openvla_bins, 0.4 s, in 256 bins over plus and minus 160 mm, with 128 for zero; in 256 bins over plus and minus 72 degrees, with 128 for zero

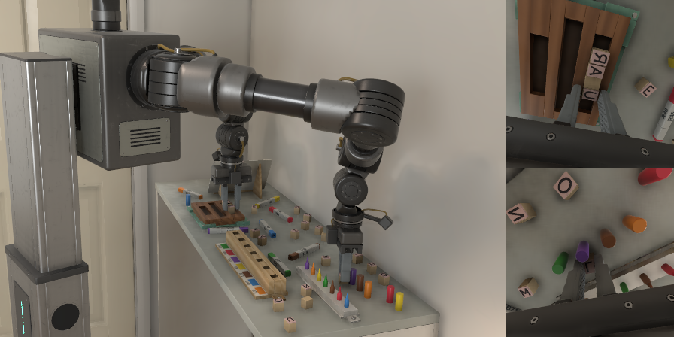R 208 240 1337, -2 97 25, 5 26 -97, 15. L -64 109 1741, -2 97 25, 94 -6 33, 26. Base. Camera 597, 3 -97 -26

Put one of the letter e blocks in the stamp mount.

123 89 125 129 121 126 18 128 70 150 128 143 132 64 128 128 128
